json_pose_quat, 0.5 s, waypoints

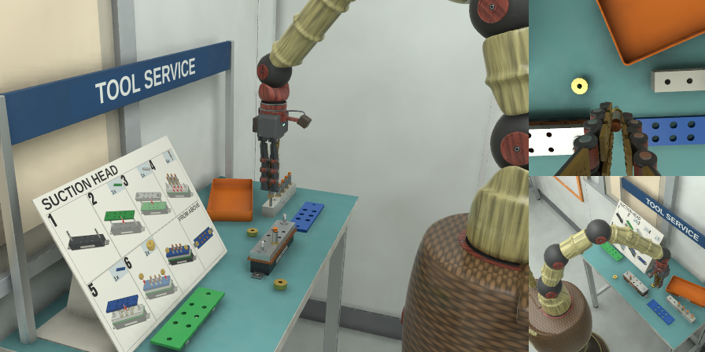R 595 -192 124, -1 1 -100, 11 -99 -1, 9. Base. Camera 45 985 605, 41 -85 -34, -90 -44 3
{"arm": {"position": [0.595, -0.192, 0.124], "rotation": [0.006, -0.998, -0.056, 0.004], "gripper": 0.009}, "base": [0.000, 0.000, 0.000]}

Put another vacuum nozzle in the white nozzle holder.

{"arm": {"position": [0.635, -0.298, 0.101], "rotation": [0.000, -0.998, -0.056, 0.002], "gripper": 0.000}}
